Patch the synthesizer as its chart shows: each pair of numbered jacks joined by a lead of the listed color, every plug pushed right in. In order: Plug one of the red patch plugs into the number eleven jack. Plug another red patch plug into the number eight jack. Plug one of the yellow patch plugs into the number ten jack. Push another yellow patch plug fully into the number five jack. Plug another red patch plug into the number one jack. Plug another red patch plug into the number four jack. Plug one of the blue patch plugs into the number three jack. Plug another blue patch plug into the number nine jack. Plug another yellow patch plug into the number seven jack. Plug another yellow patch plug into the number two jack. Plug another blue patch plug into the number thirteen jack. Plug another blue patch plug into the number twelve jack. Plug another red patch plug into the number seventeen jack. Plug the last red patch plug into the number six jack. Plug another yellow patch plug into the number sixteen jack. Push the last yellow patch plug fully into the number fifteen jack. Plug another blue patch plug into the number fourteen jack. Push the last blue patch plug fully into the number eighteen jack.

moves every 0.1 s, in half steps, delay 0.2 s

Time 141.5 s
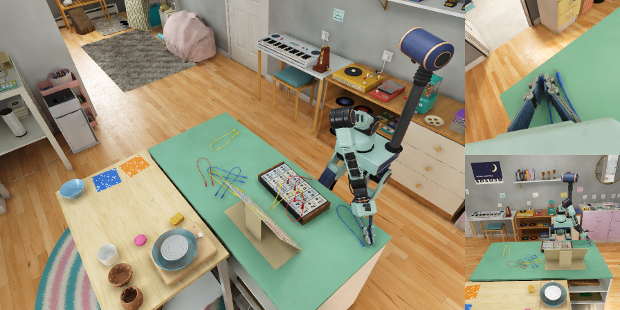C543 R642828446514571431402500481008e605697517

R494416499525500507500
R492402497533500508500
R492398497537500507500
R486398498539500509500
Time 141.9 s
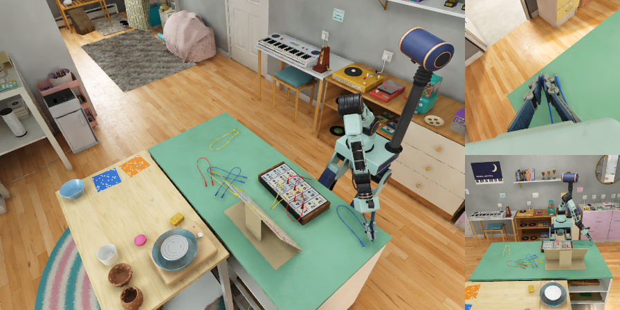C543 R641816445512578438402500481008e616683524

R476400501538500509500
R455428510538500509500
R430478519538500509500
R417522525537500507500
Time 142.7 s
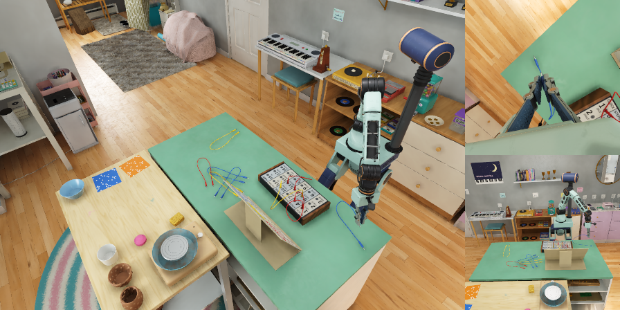C543 R619797452502600493402501480008e631675524

R439492574538500511500
R450476579538500509500
R454466581539500509500
R456464582539500509500
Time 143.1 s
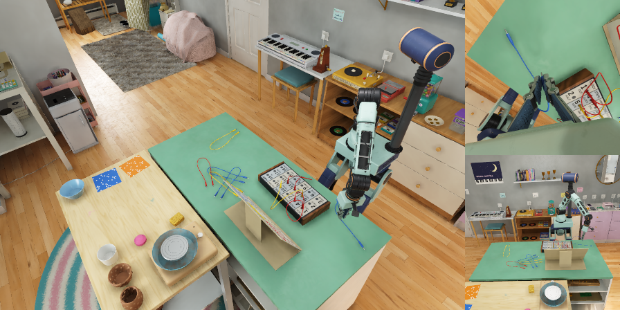C543 R607800465497598518402500481008e629678520

R457464584539500509500
R459480584539500509500
R458508582539498509500
R465540569538498509500
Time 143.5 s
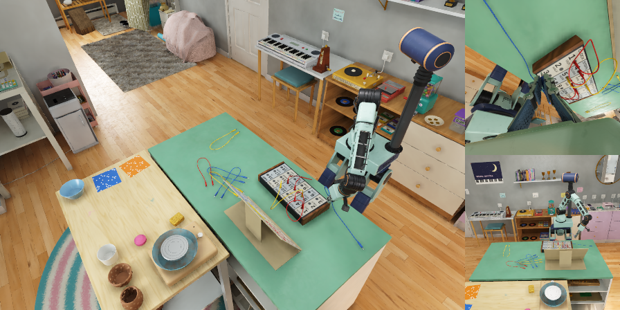C543 R598792483492589544402500481008e629679519

R478562545531500508500
R489566524521500505500
R494558513
R497538506500498502500
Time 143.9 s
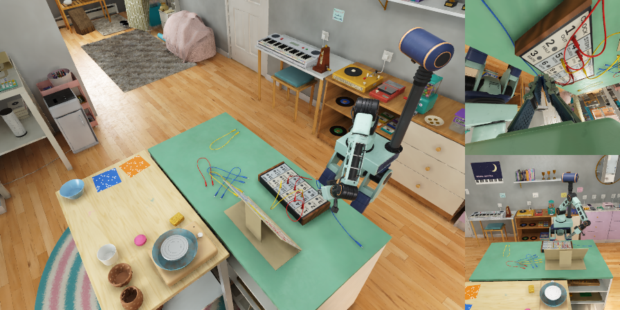C543 R591799498487574566402500481008e625688511

hold
R502502500500500500500
hold
R500500500
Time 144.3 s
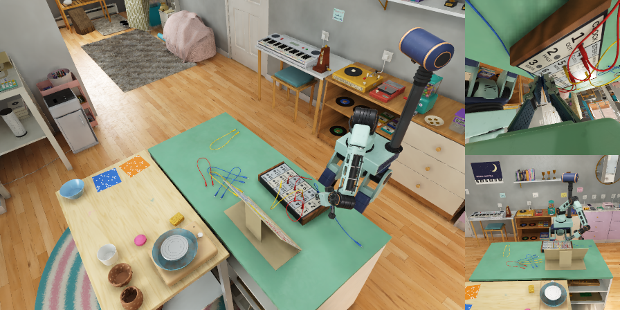C543 R590807499486571569402500480008e623694506

R500502500
R504506498504500501500
R504510498
R502512498
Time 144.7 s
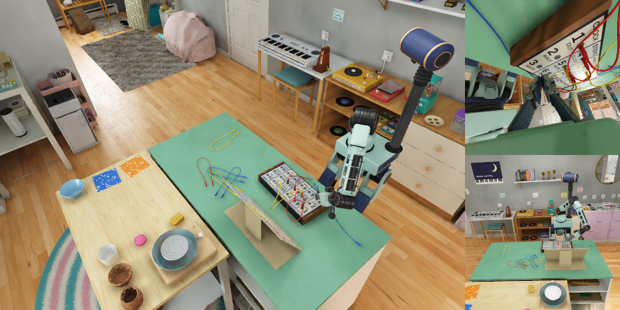C543 R590808499486570570402500481008e623694506

R500512500
R500510500
R500510500
R500508500
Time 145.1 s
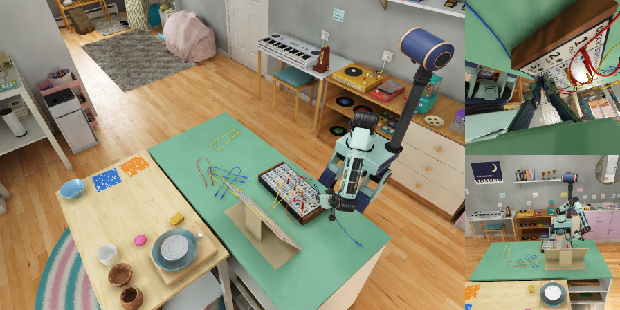C543 R590810499486569571402500480008e623696504

R500508500
R500510500
R500508500
hold
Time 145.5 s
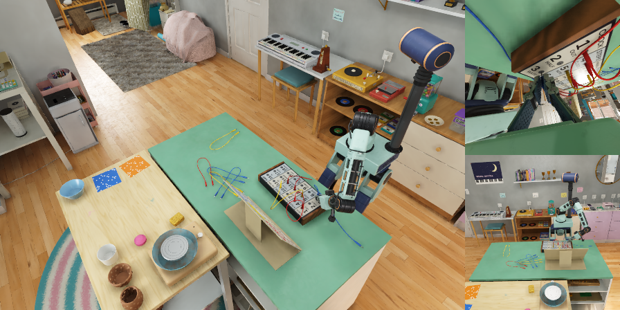C543 R590812499486569571402500480008e623698503

hold
R500502502483500496500
R500500502469500492500
R500498502460500489500
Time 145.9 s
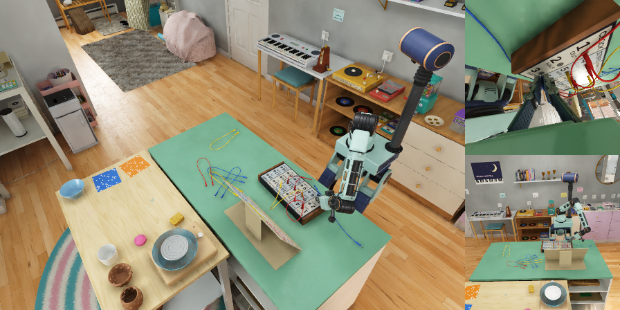C543 R590813499486570570402500480008e623698503

R502500500462500491500
R502504498477500495500
R502508498492500497500
hold
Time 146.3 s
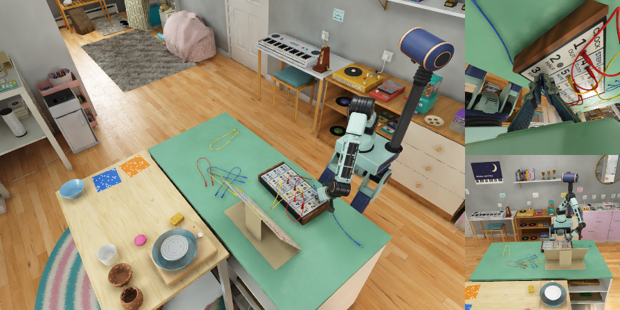C543 R590812500489587548402499480008e622684517

hold
R501508496
R503508494
hold
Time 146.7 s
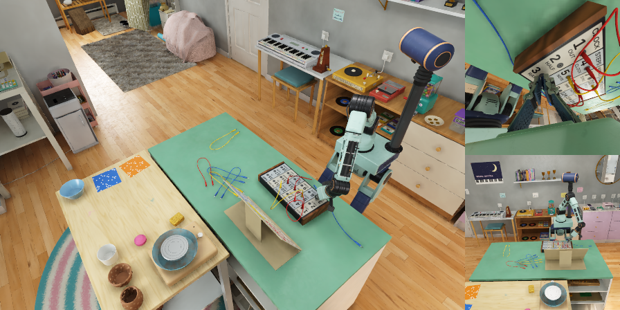C543 R590812500490587549402500480008e622685516

hold
R502506500
hold
R500506500
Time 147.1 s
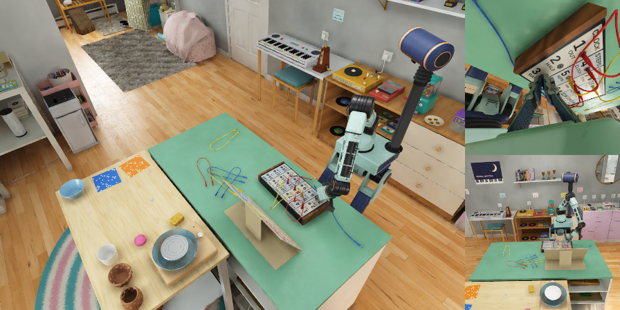C543 R590813499490587549402500480007e622685516

hold
hold
R500504502483500496500
R500504502471500494500
R500508502475500493500
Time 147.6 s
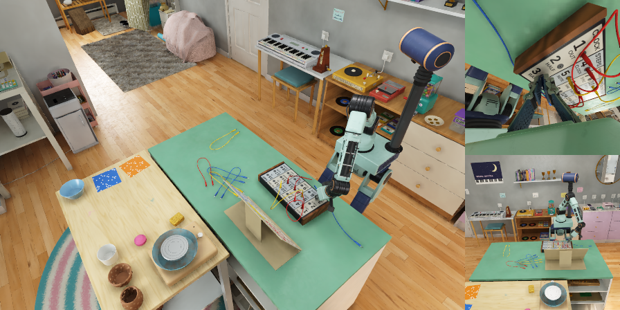C543 R590813499490587548402500480008e622685517

R502516500
R502522498
R502524500
hold
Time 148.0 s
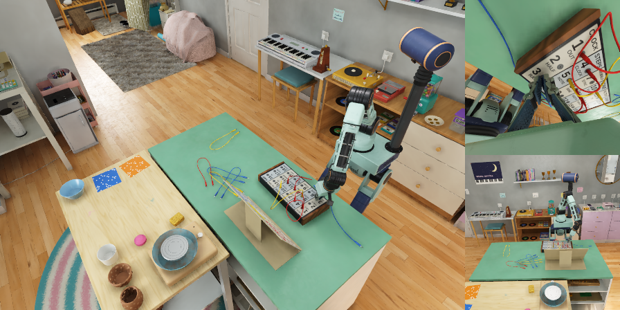C543 R590813500492593536402500480008e621679524

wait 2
R502510500
R502504500
R502500500
R502498500
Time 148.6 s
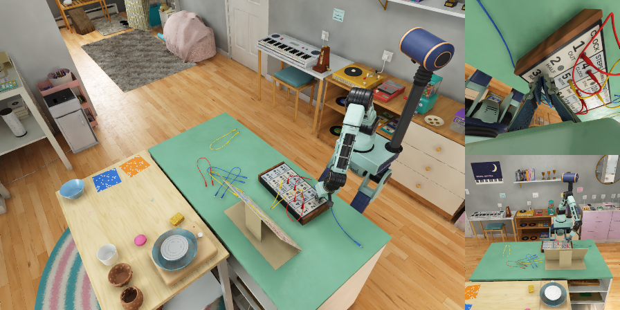C543 R590814500492593536402500480007e621680523

R502496500
R502494500
hold
hold
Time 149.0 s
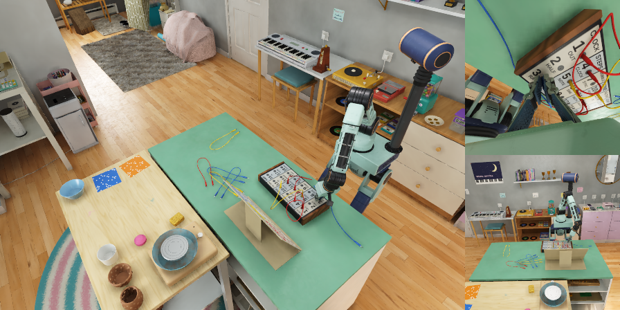C543 R590814500493593535402500480007e621680524

R502494500500502500511
hold
hold
hold
